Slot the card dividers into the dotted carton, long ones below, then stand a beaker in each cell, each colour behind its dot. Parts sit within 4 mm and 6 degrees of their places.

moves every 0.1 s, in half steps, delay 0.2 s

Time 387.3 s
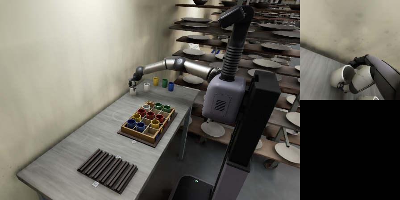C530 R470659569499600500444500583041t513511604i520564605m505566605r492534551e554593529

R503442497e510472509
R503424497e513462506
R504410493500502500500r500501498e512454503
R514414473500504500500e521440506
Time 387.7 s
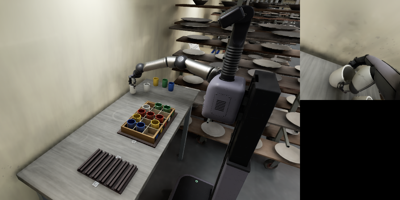C530 R470652569499600500444500583041t513511604i520564605m505565605r492534549e555589530

R527430447501506498500e533428507
R542454420501510498500e540420505
R553476400500510500500r500501499e541422501
R560490390500512500500e539430494
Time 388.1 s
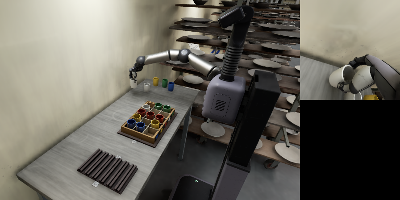C530 R473638563500600500446500584041t513511604i520564605m505565605r492535547e559579531

R561498386500512500500e530438487
R561498386501512498500e522446481
R561498386501510498500e516452477
R560500385501510498500e512458472
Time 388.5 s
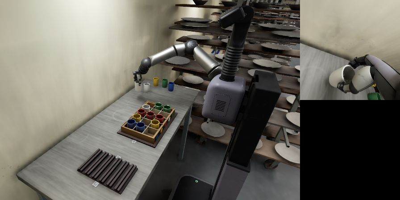C530 R484636544499600500453499588041t513511604i520564605m505565605r492536547e566566531

R560500385500512500500e506462469
R560500385498512499500e501464465
R560498385499512498500e498466462
R561498386499512498500e492470459
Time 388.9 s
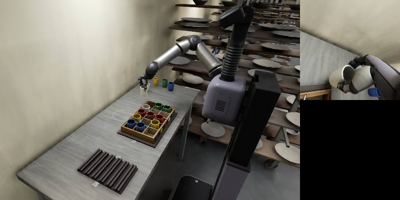C530 R495636525499600501459499591041t513511604i520564605m505565605r492536547e568557526

R559500387501510498500e490474454
R558502391500510500500e486478453
R551506402e485484455
R539512425e485492465
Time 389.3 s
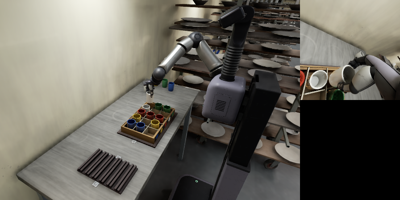C530 R506636505500600501465499594041t513511604i520564605m505565605r492536547e568552519

R525514453501502498500
R512510476
hold
R501500498498500499500
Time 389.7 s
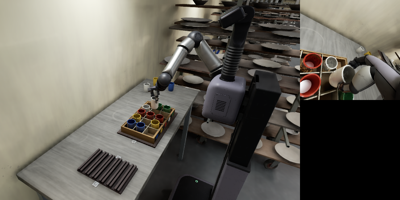C530 R513638493500600501468499595041t513511604i520564605m505565605r492536547e565550512

hold
hold
hold
R501500498
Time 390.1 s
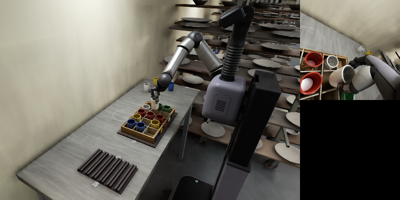C530 R513639492500600500468500595041t513511604i520564605m505565605r492536547e565550511

R501508498
R499524498
R499546498
R499570498e459534489
R499576498e457540489
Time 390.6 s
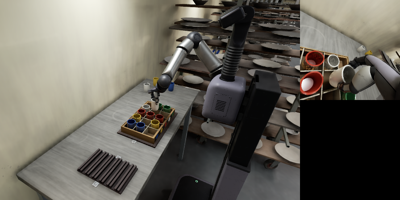C530 R513642492500600500468500595041t513511604i520564605m505565605r492536547e564550511

R501570498e461540490
R501552498e472532490
R502534499e481522495
R502518499
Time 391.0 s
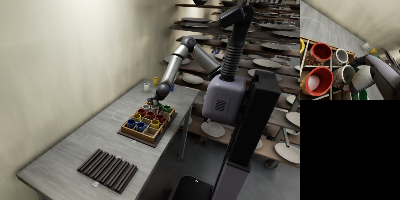C530 R513655492500600500468500595041t513511604i520564605m505565605r492536547e557557509

hold
hold
Rt500509499i500496500m500495499
Rt500503500i500499500m500498500
Rt500499500i500501500m500501500
